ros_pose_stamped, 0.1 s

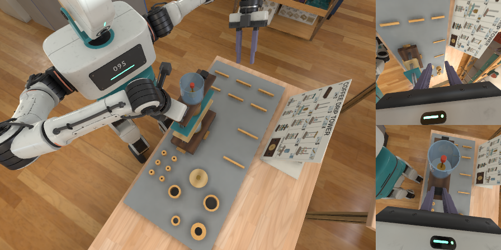R 388 66 384, -13 39 -91, 94 34 1, 25. L 372 414 357, 49 -36 -79, 84 43 32, 42. Base. Camera 668 -91 970, -34 22 -91, 64 77 -5
right_pose: {position: {x: 0.3881, y: 0.0661, z: 0.3839}, orientation: {x: -0.559, y: -0.802, z: -0.123, w: 0.169}}
right_gripper: {position: 0.0250}
left_pose: {position: {x: 0.3723, y: 0.4138, z: 0.3572}, orientation: {x: 0.532, y: 0.783, z: -0.014, w: 0.322}}
left_gripper: {position: 0.0423}
base: {forward: 0.0000, left: 0.0000, turn_left: 0.000}

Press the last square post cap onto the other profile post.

right_pose: {position: {x: 0.3882, y: 0.0659, z: 0.3839}, orientation: {x: -0.559, y: -0.802, z: -0.123, w: 0.170}}
right_gripper: {position: 0.0420}
left_pose: {position: {x: 0.3722, y: 0.4138, z: 0.3568}, orientation: {x: 0.532, y: 0.783, z: -0.014, w: 0.322}}
